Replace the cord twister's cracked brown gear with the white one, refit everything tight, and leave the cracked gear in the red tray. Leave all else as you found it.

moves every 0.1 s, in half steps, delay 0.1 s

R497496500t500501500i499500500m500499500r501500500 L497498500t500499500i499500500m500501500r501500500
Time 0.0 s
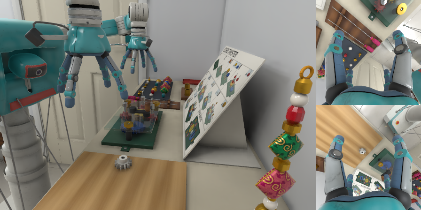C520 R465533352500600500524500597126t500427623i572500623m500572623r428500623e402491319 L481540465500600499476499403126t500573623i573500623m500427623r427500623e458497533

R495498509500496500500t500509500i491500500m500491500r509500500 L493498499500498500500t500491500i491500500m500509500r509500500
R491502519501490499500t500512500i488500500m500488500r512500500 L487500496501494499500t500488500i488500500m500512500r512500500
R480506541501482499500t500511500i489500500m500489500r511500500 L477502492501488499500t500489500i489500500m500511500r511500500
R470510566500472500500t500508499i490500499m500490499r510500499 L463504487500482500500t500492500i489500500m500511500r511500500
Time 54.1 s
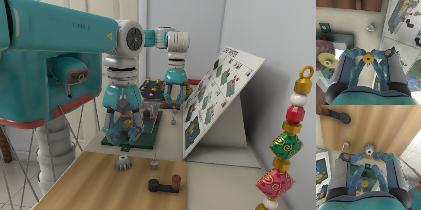C520 R481559354500600500424500565032t500477623i523500623m500522623r477500623e434499300 L517566429500600500575500566021t500517622i517500622m500483622r483500622e508510501

R497486538500602500500e523478522 L499544499500508500500i484503492m502513494r514503493
R498486540500608500500 L499530501500506500500i484503492m502513494r514503493
R497486541500612500500 L499516501t500492496i486503493m501511495r512503494
R497486541500616500500 L497506500t500496499i494501498m501505498r505501498
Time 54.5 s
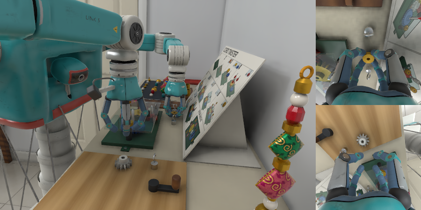C520 R481557362500600500488500599034t500476623i524500623m500524623r476500623e438495304 L518576429500600500578500562021t500517622i517500622m500483622r483500622e508516501

R497488541500614500500 Lt500501500i501500500m500499500r499500500
R497488541500612500500e522478526 L499498501t500502500i502500500m500498500r498500500
R498490540500608500500 Lt500503500i503500500m500497500r497500500
R497494541501602501500 Lt500504500i503500500m500496500r496500500
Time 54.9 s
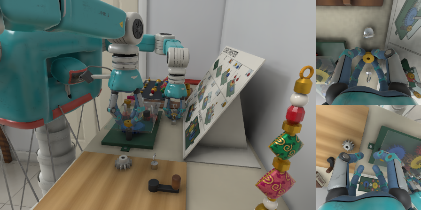C520 R481555371500600499567500575034t500476623i524500623m500524623r476500623e444492310 L517577429500600500579500562024t500519623i519500623m500481623r481500623e508517501

R497500541501596501500 Lt500506500i506500500m500493500r493500500
R496512533500586500500 Li506500500
R496526524500576500500
R499532513501548499500e512506511 Lt500502500
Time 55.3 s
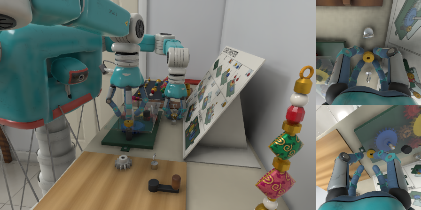C520 R480556379499600500599501512034t500476623i524500623m500524623r476500623e449490316 L518577429500600500578500562035t500525623i524500623m500476623r476500623e508517501

R499532504500518500500
R499526501
R497518500t500502500i497500500m500498500r502500500
R499508499t500505500i495500500m500496500r505500500
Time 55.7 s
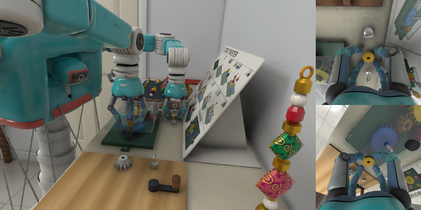C520 R480563381499600500600501491034t500476623i524500623m500524623r476500623e451492318 L518577429500600500578500562039t500526623i526500623m500474623r474500623e508517501

Ri495500500
R499498501t500505500i494500500m500496500r505500500
Rt500505500i494500500m500496500r505500500
Rm500496500
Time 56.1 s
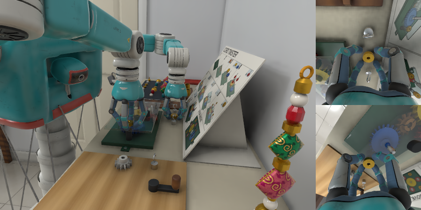C520 R480564381499600500600501491026t500481623i520500623m500520623r480500623e451493318 L518577429500600500578500562039t500527623i526500623m500474623r474500623e508517501

Rt500501499i496500498m500498499r502500499
Rt500507496i488500494m500490495r510500495
R499498499500474500500t500511494i483500490m500485492r516500491
R499498499501440499500i483500491
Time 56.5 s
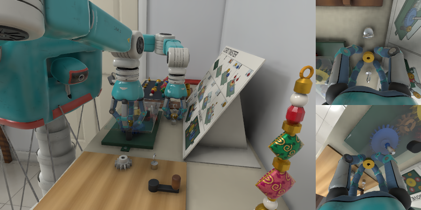C520 R480565381499600500600501493022t500483623i518500623m500518622r483500623e451493318 L518577429500600500578500562039t500527623i526500623m500474623r474500623e508517501

R499496499500412497500t500511495i482500491m500485493r516500492
R499494499499394499500t500512494i480500489m500483491r517500491e500506497
R499494501500382500500t500514493i478500488m500481490r519500490
R499496501500378500500i476500486m500479488r519500489
